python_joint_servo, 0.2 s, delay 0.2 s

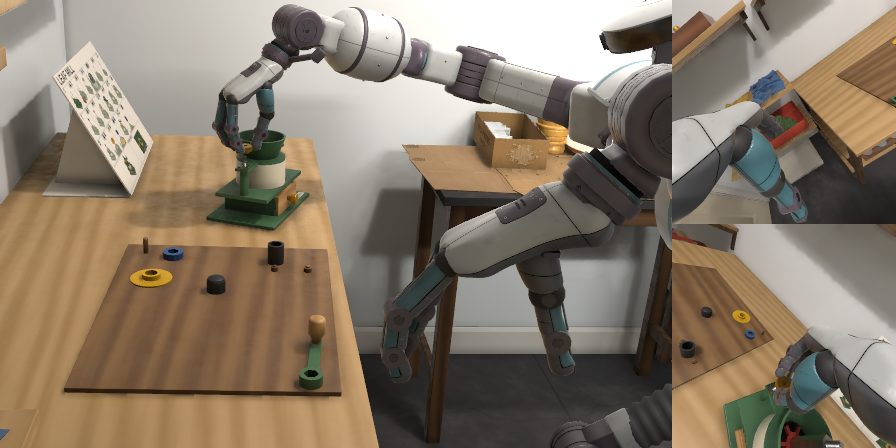R joints 121 67 -70 94 88 -68 1, 811 -411 174, 0 0 -100, 90 44 0, 18, tips 21 38 153, 34 76 155, 8 77 155. L joints 37 75 43 112 81 -100 12, 546 602 289, 0 0 -100, -100 0 0, 119, tips 21 13 152, 30 -130 154, 6 -130 154. Torso joints 286. Base. Camera 714 1248 665, -5 -93 -37, -100 4 5
right.servo_j([2.104, 1.165, -1.228, 1.636, 1.541, -1.186, 0.011])
right.gripper.move(0.018)
right.move_thumb(0.021, 0.038, 0.153)
right.move_index(0.034, 0.076, 0.155)
right.move_middle(0.008, 0.077, 0.155)
left.servo_j([0.640, 1.314, 0.748, 1.961, 1.416, -1.741, 0.213])
left.gripper.move(0.119)
left.move_thumb(0.021, 0.013, 0.152)
left.move_index(0.030, -0.130, 0.154)
left.move_middle(0.006, -0.130, 0.154)
torso.move(0.286)
base.move(0.000, 0.000, 0.000)

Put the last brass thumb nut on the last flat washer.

right.servo_j([2.089, 1.172, -1.225, 1.641, 1.540, -1.160, 0.009])
right.gripper.move(0.003)
right.move_thumb(0.023, 0.049, 0.150)
right.move_index(0.033, 0.070, 0.153)
right.move_middle(0.009, 0.072, 0.153)
left.servo_j([0.641, 1.313, 0.749, 1.961, 1.416, -1.741, 0.212])
